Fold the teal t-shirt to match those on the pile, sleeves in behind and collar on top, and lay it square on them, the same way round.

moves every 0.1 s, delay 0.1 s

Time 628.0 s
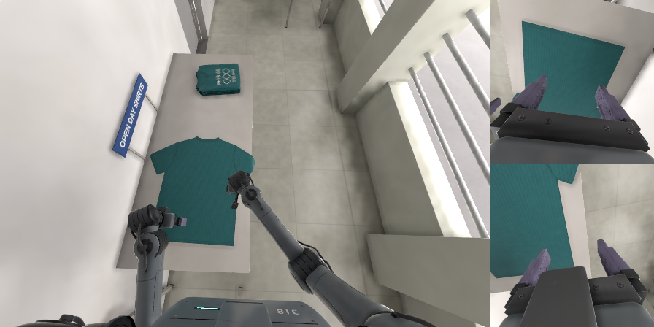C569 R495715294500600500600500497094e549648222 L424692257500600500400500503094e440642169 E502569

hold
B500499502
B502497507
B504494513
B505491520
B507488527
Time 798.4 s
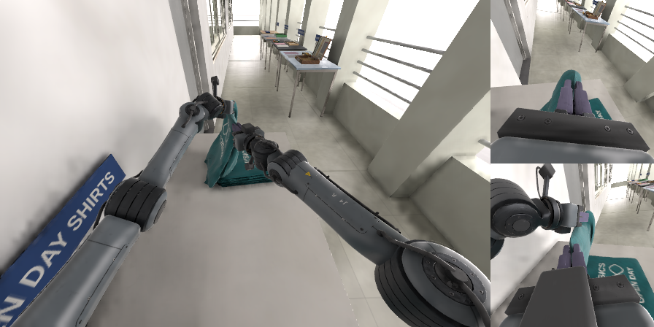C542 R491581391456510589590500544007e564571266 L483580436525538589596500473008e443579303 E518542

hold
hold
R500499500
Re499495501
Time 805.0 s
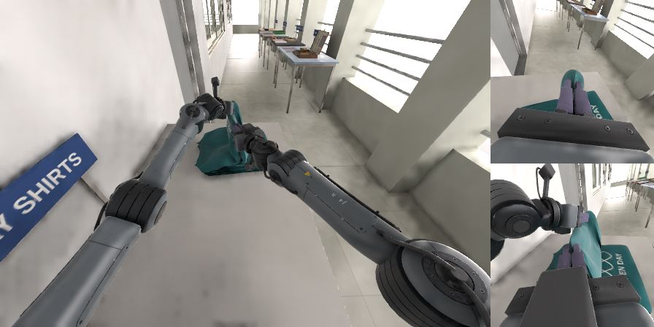C542 R491581391456510589590500544007e564570266 L483581436525537589596500473008e443580303 E518542

hold
hold
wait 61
R499500500 L499500500 B500499500
R497500500 L497500500 B501498500
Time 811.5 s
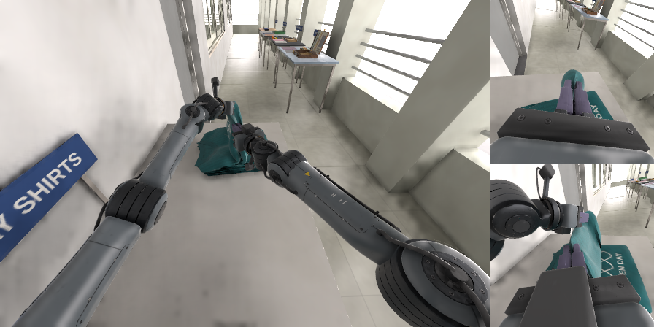C542 R491581391456510589590500544007e564570266 L483581436525537589596500473008e442580303 E518542

R495500499 L495500500 B502496500
R493500500 L493500501 B502493500
R492500500 L492500501 B503491500
R491500499 L490500499 B504490500
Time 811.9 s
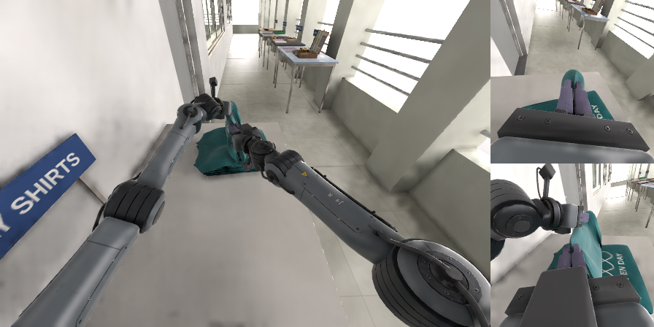C542 R489581391456510589590500544007e562570266 L481581436525538589596500473008e441581303 E518542

R489499499 L488500500 B504489500
R486499500 L486500501 B504488500
R486500500 L486500500 B504487500
R486500499 L485500499 B505486500
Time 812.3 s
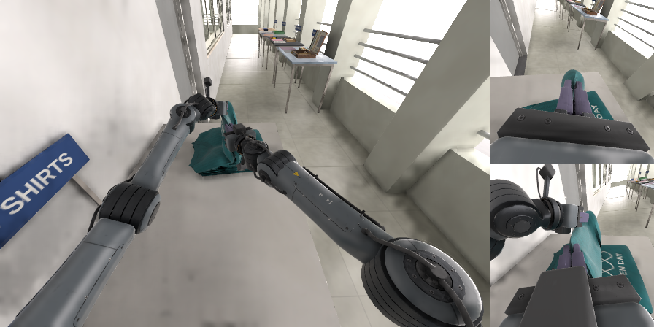C542 R483581391456510589590500544007e558571266 L476581436525537589596500473008e437582304 E518542

R485500499 L485500499 B505485500
R485499500 L485500500 B505485500
R485499499 L485500500 B505486500
R485500499 L486500500 B505486500
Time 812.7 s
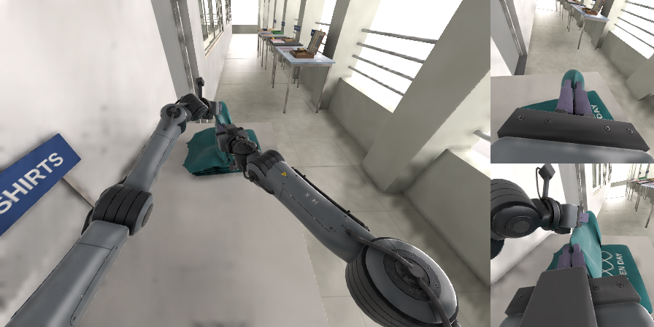C542 R476581390456510589590500544007e551572267 L468581435525537589596500473008e432584303 E518542

R486500500 L486500500 B505487500
R488500500 L487500500 B504488500
R488500499 L488500500 B504489500
R489500499 L489499500 B503490500
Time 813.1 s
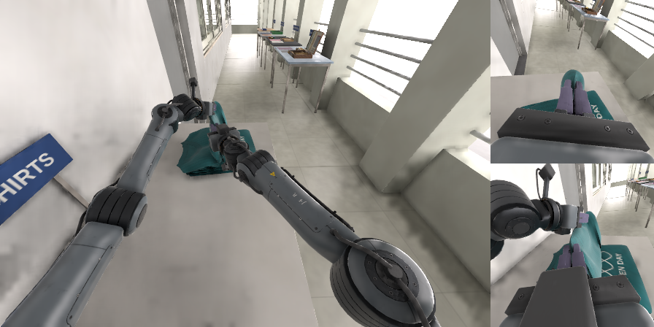C542 R470581390456510589590500544007e545572267 L462581435525537589596500473008e428585303 E518542

R491500499 L492500500 B503492500
R494500500 L494500500 B502494500
R496500500 L495500501 B501496500
R497500500
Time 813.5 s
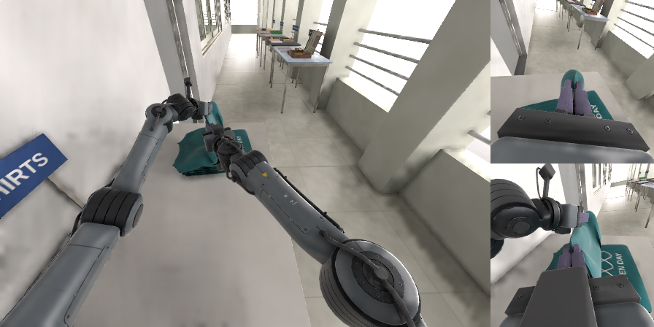C542 R467581390456510589590500544007e542572266 L459581435525538589596500473008e426585303 E518542

hold
hold
L500500500
hold
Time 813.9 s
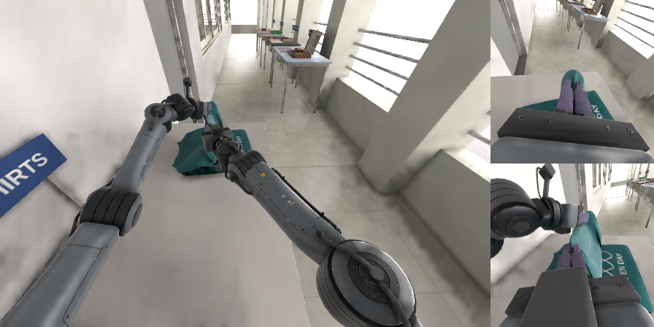C542 R466581390456510589590500544007e541572266 L458581435525538589596500473008e426585303 E518542

hold
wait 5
R500500500
hold
hold
